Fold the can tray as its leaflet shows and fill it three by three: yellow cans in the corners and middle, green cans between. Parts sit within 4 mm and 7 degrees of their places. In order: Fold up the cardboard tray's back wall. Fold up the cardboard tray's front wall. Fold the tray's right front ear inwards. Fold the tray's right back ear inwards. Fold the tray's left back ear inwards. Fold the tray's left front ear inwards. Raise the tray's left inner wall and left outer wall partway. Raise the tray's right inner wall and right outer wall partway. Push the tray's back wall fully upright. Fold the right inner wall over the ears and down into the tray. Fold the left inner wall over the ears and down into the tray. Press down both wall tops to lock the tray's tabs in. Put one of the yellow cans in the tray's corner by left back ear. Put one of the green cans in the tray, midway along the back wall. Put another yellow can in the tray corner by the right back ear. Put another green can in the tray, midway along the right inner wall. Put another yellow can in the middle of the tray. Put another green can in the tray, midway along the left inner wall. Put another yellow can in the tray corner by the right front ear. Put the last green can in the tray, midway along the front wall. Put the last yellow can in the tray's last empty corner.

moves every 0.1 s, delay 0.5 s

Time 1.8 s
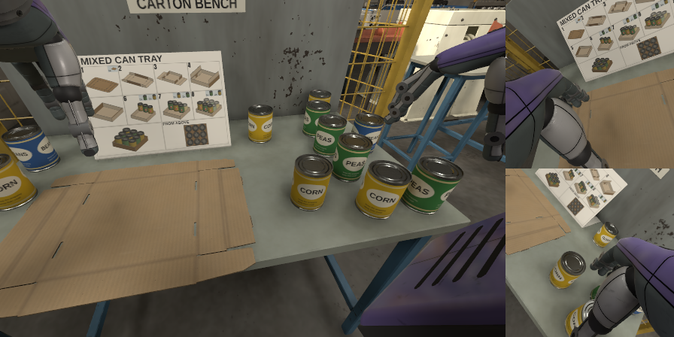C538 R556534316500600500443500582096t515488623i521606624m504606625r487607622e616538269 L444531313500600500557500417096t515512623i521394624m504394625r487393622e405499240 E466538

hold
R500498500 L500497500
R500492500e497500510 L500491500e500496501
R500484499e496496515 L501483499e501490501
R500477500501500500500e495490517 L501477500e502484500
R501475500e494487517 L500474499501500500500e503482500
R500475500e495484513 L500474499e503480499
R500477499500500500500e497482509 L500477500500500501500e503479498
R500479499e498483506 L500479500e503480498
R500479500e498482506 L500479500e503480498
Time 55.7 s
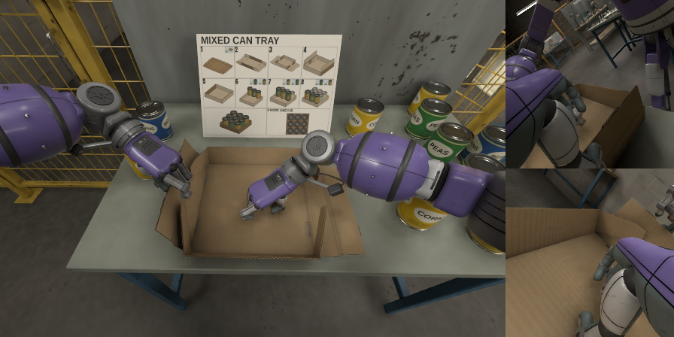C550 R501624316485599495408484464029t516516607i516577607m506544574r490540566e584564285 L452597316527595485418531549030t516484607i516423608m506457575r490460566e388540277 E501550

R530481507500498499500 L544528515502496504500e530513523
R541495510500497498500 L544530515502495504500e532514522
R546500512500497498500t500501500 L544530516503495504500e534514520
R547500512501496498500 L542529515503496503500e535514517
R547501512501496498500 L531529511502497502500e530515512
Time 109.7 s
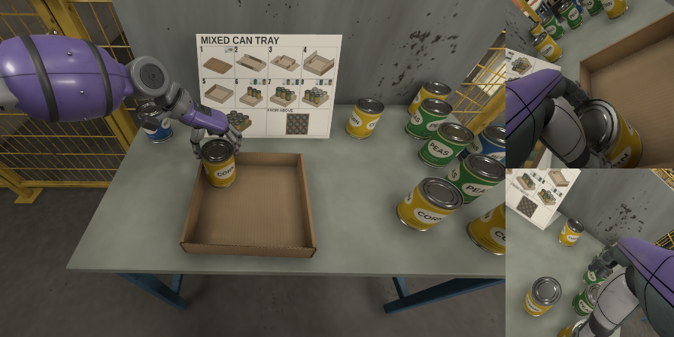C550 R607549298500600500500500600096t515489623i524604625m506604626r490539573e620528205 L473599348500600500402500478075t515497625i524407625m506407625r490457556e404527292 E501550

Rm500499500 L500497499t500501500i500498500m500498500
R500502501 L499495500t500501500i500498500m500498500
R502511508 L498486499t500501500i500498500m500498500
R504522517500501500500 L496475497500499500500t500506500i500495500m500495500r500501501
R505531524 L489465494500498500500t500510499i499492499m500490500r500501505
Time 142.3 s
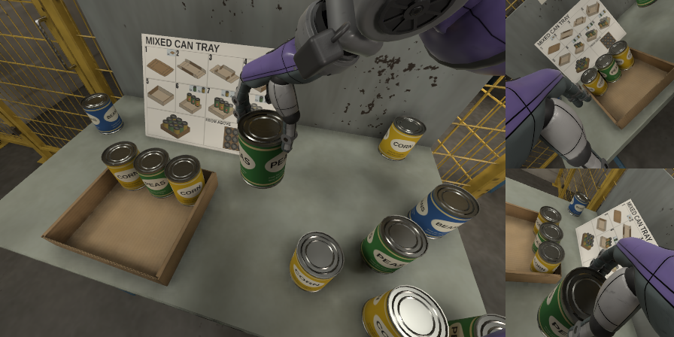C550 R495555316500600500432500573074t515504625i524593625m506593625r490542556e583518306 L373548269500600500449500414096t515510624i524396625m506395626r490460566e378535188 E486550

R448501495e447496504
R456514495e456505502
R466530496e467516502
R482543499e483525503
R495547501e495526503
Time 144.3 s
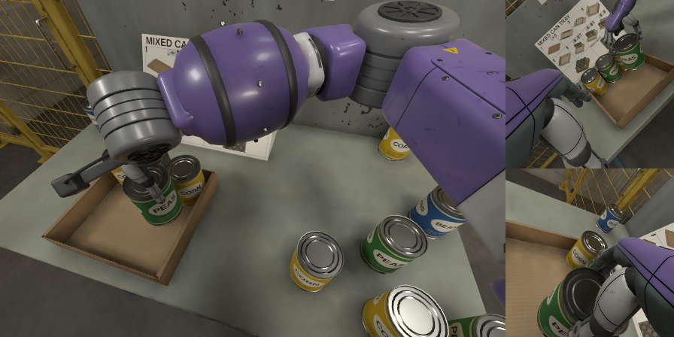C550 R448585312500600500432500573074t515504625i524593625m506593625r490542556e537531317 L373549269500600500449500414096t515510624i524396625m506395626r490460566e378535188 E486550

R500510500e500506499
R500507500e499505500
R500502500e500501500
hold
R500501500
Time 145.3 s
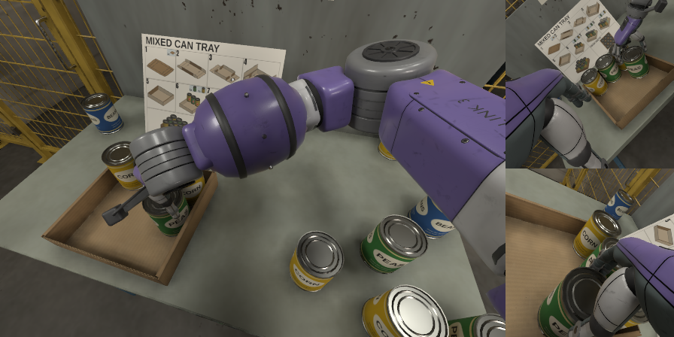C550 R449599312500600500432500573075t515503624i524593625m506593625r490542556e538538317 L373549269500600500449500414096t515510624i524396625m506395626r490460566e377535188 E486550

R501496500t500499500i500502500m500502500
R500485500t500499500i500502500m500502500
R502474501t500494500i500505500m500505500r500499501
R514469505500500499500t500489499i500506500m500510500r500499505e516477502
R528469510t500490499i500505500r500499505e529476501
R540480516500500498500i500503499m500503500r500499506e542484499
R547494519500500497500t500499500i500501500r500499505e549493496
R550499520e551495491
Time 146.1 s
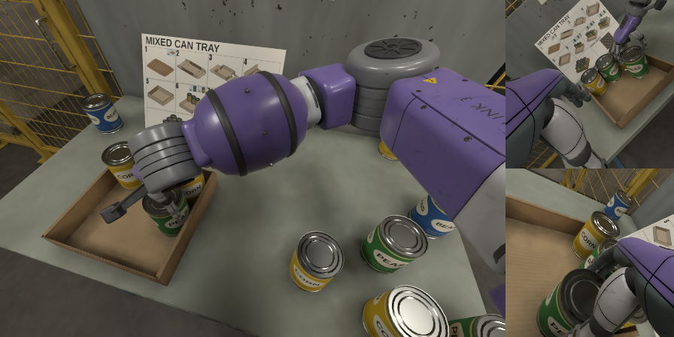C550 R449595312500600500432500573082t515500624i524597625m506597625r490542556e539535317 L373548268500600500449500414096t515510624i524396625m506395626r490460566e378535188 E486550

R551500520500500497500
R550500519500499497500r500500501
R550501520500499497500
R551500521500500497500
R550500519e542496475
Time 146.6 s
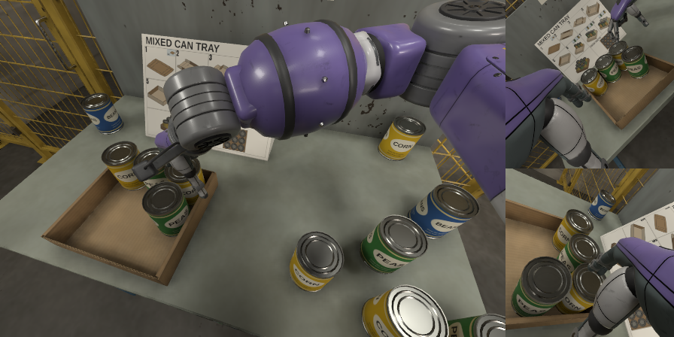C550 R469585320503600501432501573096t515489623i524603625m506605625r490540565e562527316 L373548268500600500449500414096t515510624i524396625m506395626r490460566e378535188 E486550

R551500520500500498500
R549500519501500497500
R551500520501500497500
R551500521500500497500
R551500521500500497500
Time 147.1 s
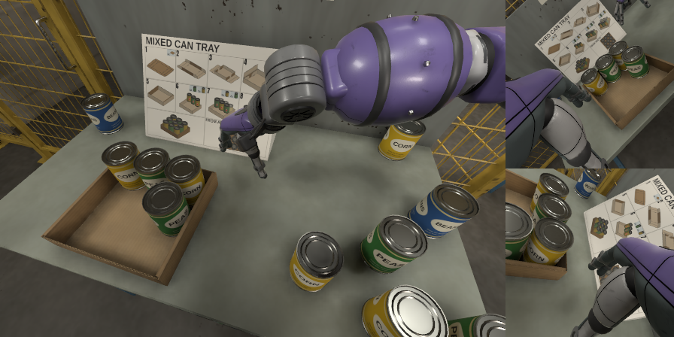C550 R497585331507600501431504573096t515490624i524604625m506605625r490540566e588527304 L373549269500600500449500414096t515510624i524396625m506395626r490460566e378535188 E486550

R550500520500500497500
R550500520501500497500
R549500520501500498500
R550501520500500498500e511497484
R550501519500500497500
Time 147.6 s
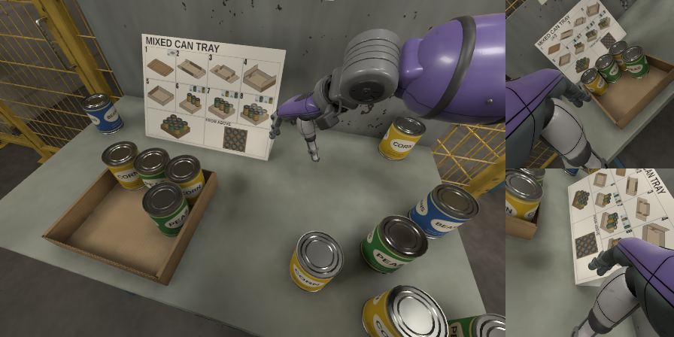C550 R524585342511599502431507572096t515490624i524604625m506605625r490540566e604528290 L373549269500600500449500414096t515510624i524396625m506395626r490460566e377535188 E486550

R551501520501500497500
R551503520501500497500
R550504520500500497500
R549504520500500497500
R550506520501500497500
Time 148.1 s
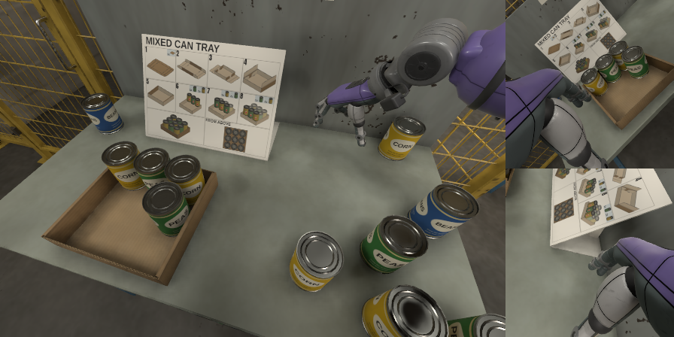C550 R552585353516599502431509572096t515490624i524604625m506605625r490540566e611527279 L373548268500600500449500414096t515510624i524396625m506395626r490460566e378535188 E486550

R549507519501500497500
R550507519501500497500
R545506518
R538505515501500498500
R527504511e493498510
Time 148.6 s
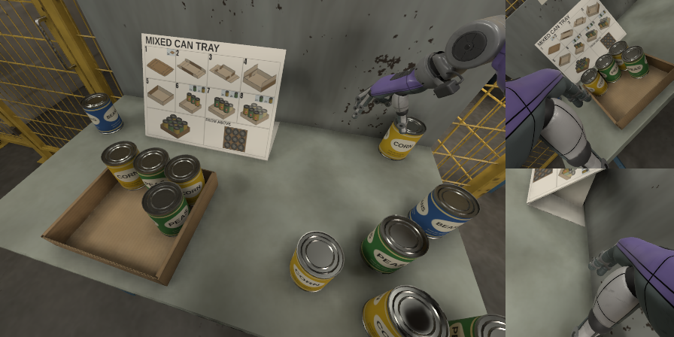C550 R580586364520598503432512572096t515490624i524604625m506605625r490540566e612529278 L373548268500600500449500414096t515510624i524396625m506395626r490460566e378535188 E486550

R515502506500500498500
hold
R500500500
hold
R500502500
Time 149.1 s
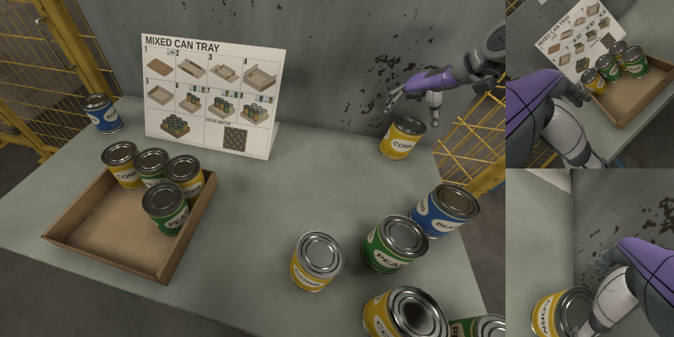C550 R603590373523597504432513572096t515490624i524604625m506605625r490540566e609530284 L373548268500600500449500414096t515510624i524396625m506395626r490460566e377535188 E486550

R499513499
R498524499
R499526499
R500522499
R500513500
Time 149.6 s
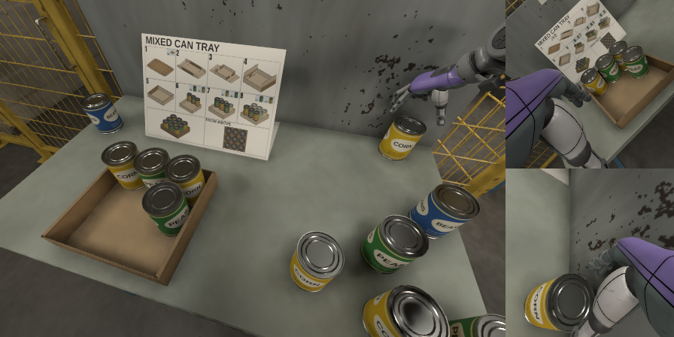C550 R606590374525597504432514572096t515490624i524604625m506605625r490540566e608529284 L373548268500600500449500414096t515510624i524396625m506395626r490460566e378535188 E486550

hold
hold
hold
Rt500505501i500493501m500495500
Rt500511501i500488501m500489500
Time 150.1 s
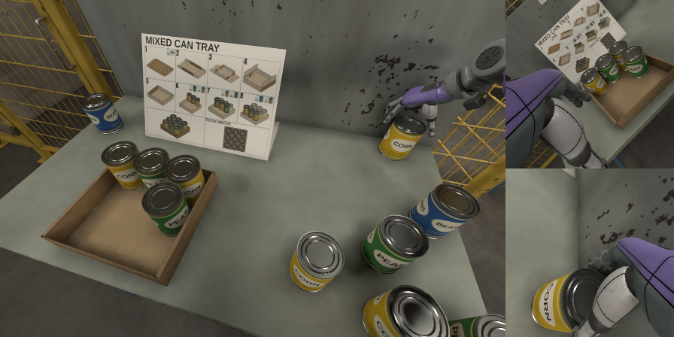C550 R605601374525597504432514572096t515490624i524604625m506605625r490540566e607533285 L373548268500600500449500414096t515510624i524396625m506395626r490460566e378535188 E486550

Rt500513500i500488500m500488500
Rt500501500i500491499m500488500
Rt500496500i500503500m500488500
Rt500517501i499494501m500495500r500500499
Rt501538499i499487501m500491499r500500497
Rt502549494i498479499m500484497
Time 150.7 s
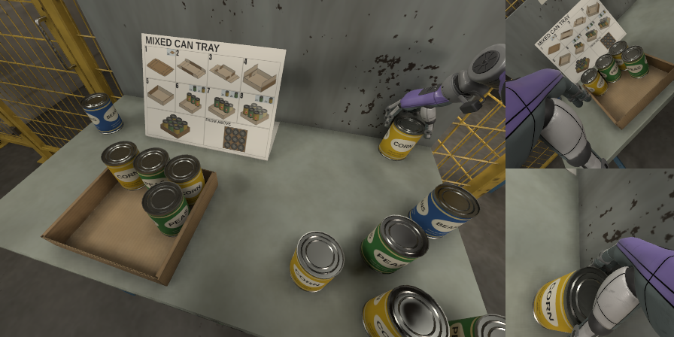C550 R606601374525597504432514572081t515498624i524594626m506594625r490540566e607533286 L373548268500600500449500414096t515510624i524396625m506395626r490460566e377535188 E486550

R499499500t502542495m500480497r500500497
R499497501i498476499m500478496r500500497
R497490500500499500500
R493479499500498500500r500500497
R483470495500495500500
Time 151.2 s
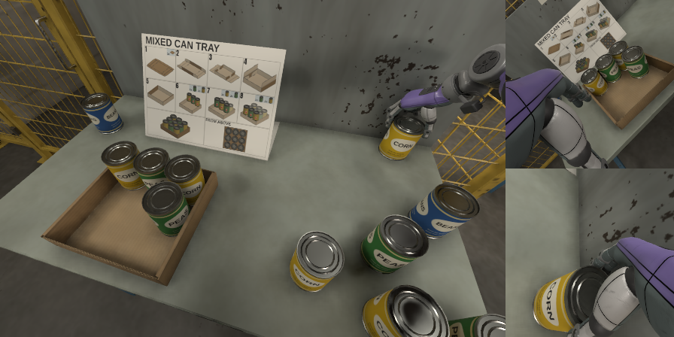C550 R606601374524597504432514572075t515503625i524594626m506593625r490540564e607533286 L373548268500600500449500414096t515510624i524396625m506395626r490460566e377535188 E486550

R469467491500489500500r500501497
R459466489500486500500
R455468489500484500500
R455470489500484500500t501540494r500501499
R455470489500484501500e498491503
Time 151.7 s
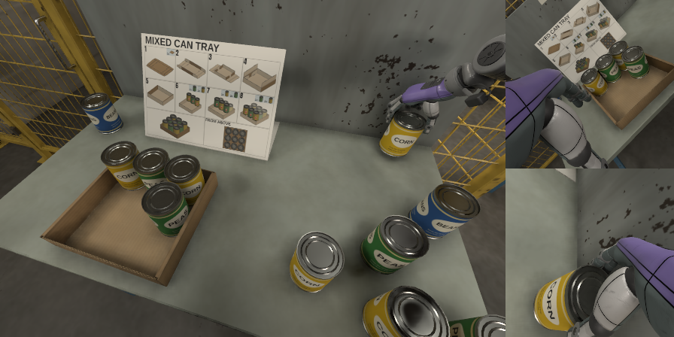C550 R602594373524597505430514569076t516502625i524594625m506593625r490540559e609531283 L373548268500600500449500414096t515510624i524396625m506395626r490460566e377535188 E486550

R454471488500484501500e496490506
R452474487500483501500r500501499e494492509
R452479487499483500500e492494511
R451482488499483500500e489493514
R449485487500482500500e488494515
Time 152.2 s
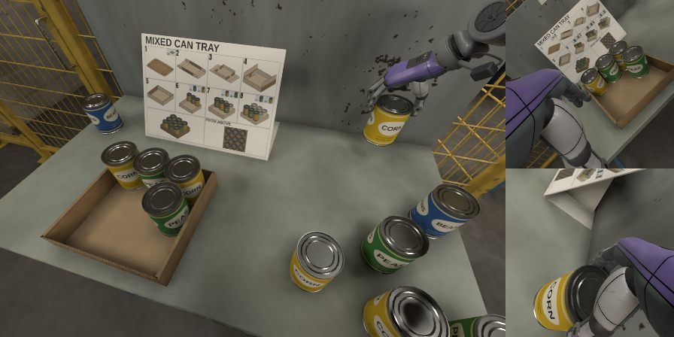C550 R579578367522597512413514547075t516503625i524594625m506593625r490542557e610527282 L373548268500600500449500414096t515510624i524396625m506395626r490460566e377535188 E486550

R449490487500482501500e486495517
R449495486499482501500e484496518
R448495487500482500500e480495521
R449497487500482500500e479495520
R449499486500481500500e476496521
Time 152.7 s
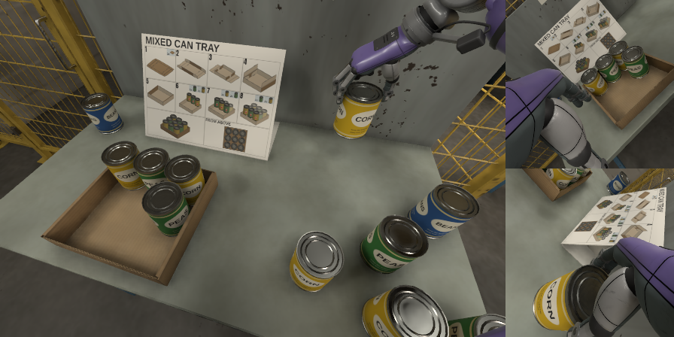C550 R552568361517597519402514516075t516503625i524593625m506593625r490543556e605523288 L373548269500600500449500414096t515510624i524396625m506395626r490460566e377535188 E486550

R449498487500481501500e473497522
R449499487500482501500e469499523
R449498487500482500500e468499521
R449497487500482500500e463496521
R450500487500482500500e462499519
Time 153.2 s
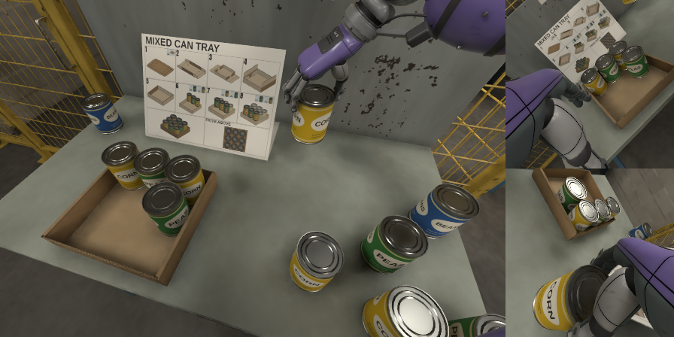C550 R523567354510597523403514481075t516503625i524594625m506593625r490543556e594521299 L373549269500600500449500414096t515510624i524396625m506395626r490460566e377535188 E486550

R449497487500482501500e459499517
R448498486500482501500e455500516
R448498487500482500500e452500513
R450498487500482500500e450501510
R451497487501482501500e450500506
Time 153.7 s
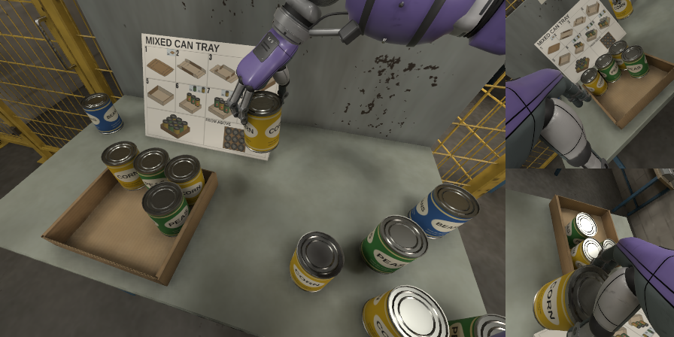C550 R495567347502597525415514449075t516503625i524593625m506593625r490543556e575520311 L373548268500600500449500414096t515510624i524396625m506395626r490460566e378535188 E486550

R457498489501485501500e454502503
R467498491500488500500e462501500
R479498494500492500500e475499499
Re491499499
hold
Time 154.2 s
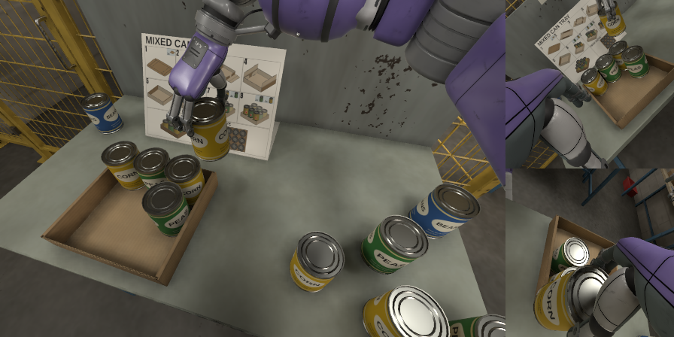C550 R467567340493597524437514423075t516503625i524593625m506593625r490543556e548521317 L373548268500600500449500414096t515510624i524396625m506395626r490460566e378535188 E486550

R501498500
hold
Rt500540495
B499503498
B498507495
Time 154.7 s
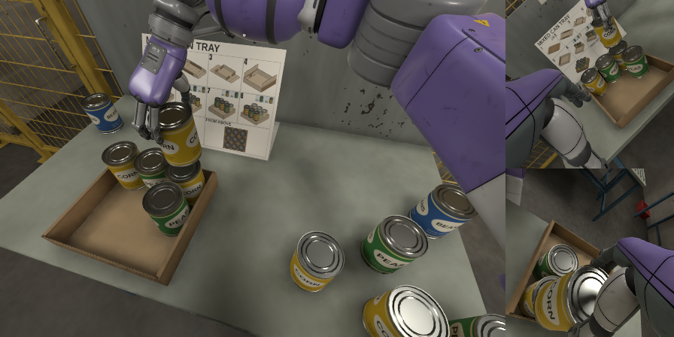C550 R457567337489597523447514416075t516503625i524593625m506593625r490543556e537521317 L373549269500600500449500414096t515510624i524396625m506395626r490460566e378535188 E486550

B498510492
B497513490
B496516488
B495519486
B494522483
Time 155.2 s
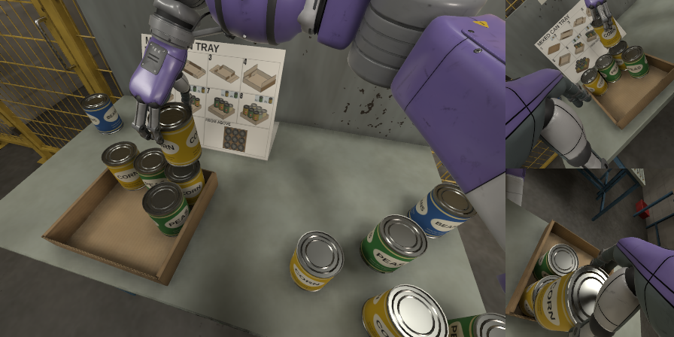C550 R457567337489597523447514416076t515503625i524593625m506593625r490543556e537522317 L373548269500600500449500414096t515510624i524396625m506395626r490460566e377535188 E486550

B494525481
B494527479
B493529478
B492532476
B492534475
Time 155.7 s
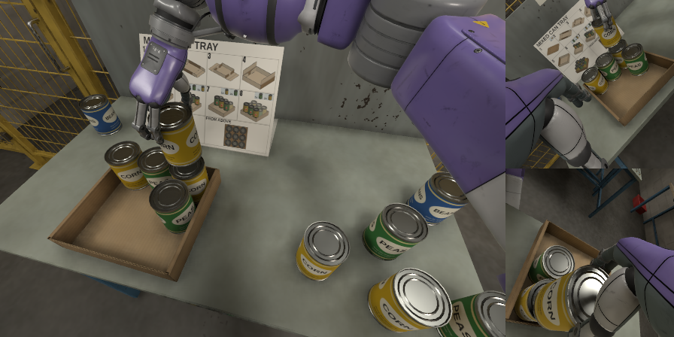C550 R457567337489597523447514416076t515503625i524593625m506593625r490543556e537522317 L373549269500600500449500414096t515510624i524396625m506395626r490460566e377535188 E486550

B492535473
B491536472
B491538471
B491538471
B491538471
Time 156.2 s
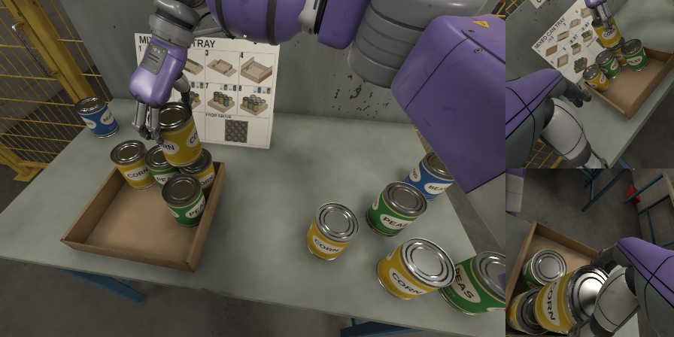C550 R457567337489597523447514416076t515503625i524593625m506593625r490543556e537522317 L373548269500600500449500414096t515510624i524396625m506395626r490460566e377535188 E486550

B491540470
B491540470
B491539470
B491538471
B491537472
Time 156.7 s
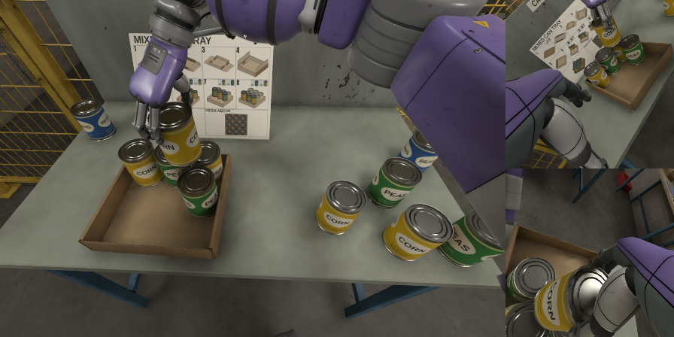C550 R457567337489597523447514416076t515503625i524593625m506593625r490543556e537522317 L373549269500600500449500414096t515510624i524396625m506395626r490460566e377535188 E486550

Rt502540494i497475499m501478496 B491536472
B492534474
B492532476
B493530477
B493528478
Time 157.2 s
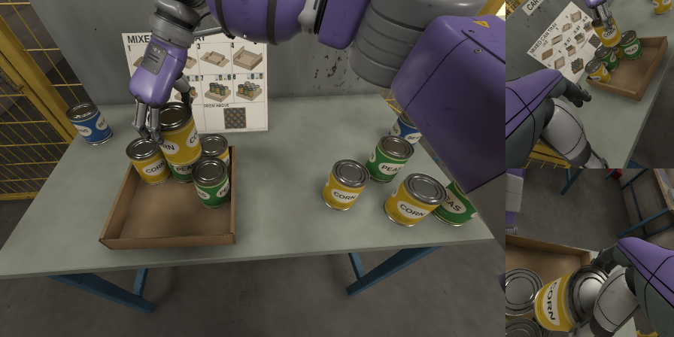C550 R457567337489597523447514416076t515503625i524593625m506593625r490543556e537522317 L373549269500600500449500414096t515510624i524396625m506395626r490460566e378535188 E486550

B494526480
B494523483
B495520485
B496517487
B496515489
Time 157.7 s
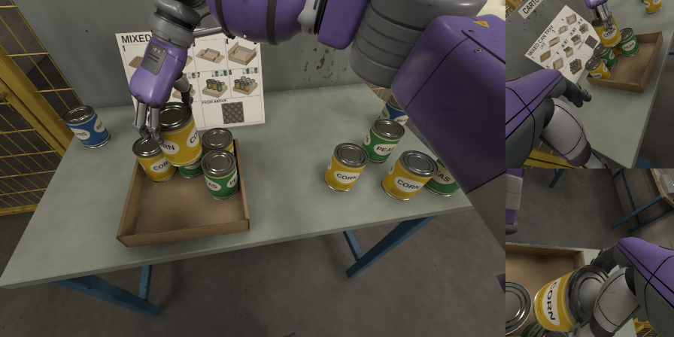C550 R457567337489597523447514416075t515502624i524593625m506593625r490543556e537522317 L373549269500600500449500414096t515510624i524396625m506395626r490460566e378535188 E486550

Rt503540495 B497511491
B498508494
B499504497
R501498500
hold
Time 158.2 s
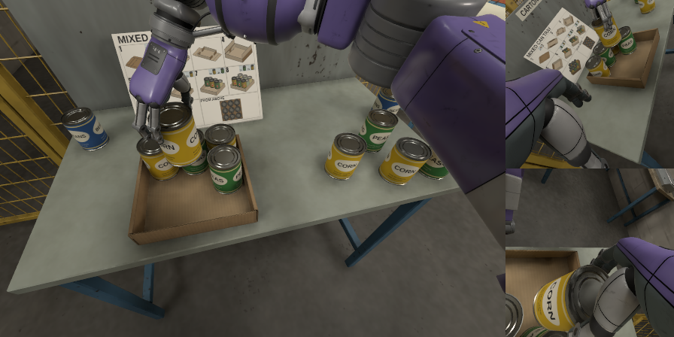C550 R457567337490597523447514416075t515503624i524593625m506593625r490543556e537522317 L373549269500600500449500414096t515510624i524396625m506395626r490460566e378535188 E486550

hold
hold
hold
R500508499
R500519498
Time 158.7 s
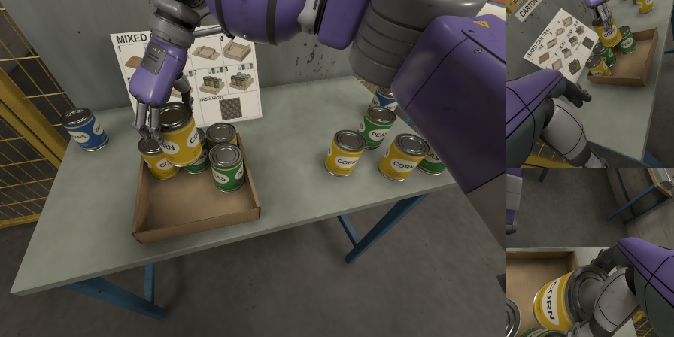C550 R457567337490597523447514416076t516502624i524593625m506593625r490543556e537522317 L373549269500600500449500414096t515510624i524396625m506395626r490460566e377535188 E486550

R500526498
R499527498500499500500
R500523498
R500517498e501507500
R500507499e501501500
